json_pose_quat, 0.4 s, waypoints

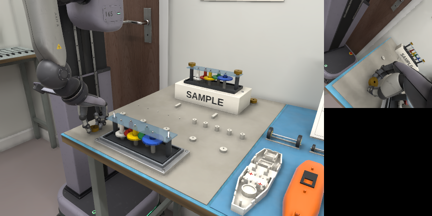R 299 -263 14, 0 0 -100, -1 100 0, 20, tips 13 22 105, 20 55 105, 5 54 105, -8 34 55. Base. Camera 822 -649 342, -55 73 -40, 80 60 0
{"arm": {"position": [0.299, -0.263, 0.014], "rotation": [0.000, 0.003, -1.000, 0.000], "gripper": 0.020, "thumb": [0.013, 0.022, 0.105], "index": [0.020, 0.055, 0.105], "middle": [0.005, 0.054, 0.105], "ring": [-0.008, 0.034, 0.055]}, "base": [0.000, 0.000, 0.000]}

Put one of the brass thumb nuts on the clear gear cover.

{"arm": {"position": [0.299, -0.263, 0.025], "gripper": 0.004, "thumb": [0.014, 0.035, 0.101], "index": [0.019, 0.049, 0.104], "middle": [0.005, 0.048, 0.103], "ring": [-0.008, 0.034, 0.051]}}
